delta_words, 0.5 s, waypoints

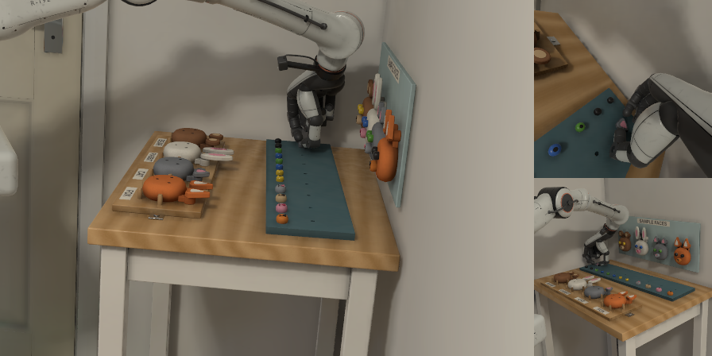R 117 458 1855, 7 100 2, -29 0 96, 14, tips 25 41 155, 24 92 156, 9 62 106, -14 57 94, -30 55 85. Base. Camera 460, 2 28 96, 100 -8 0

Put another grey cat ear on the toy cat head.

R right 0 tipaway 0 close 8t500504499i500493500m500500500r499500500l501500500 B500500500
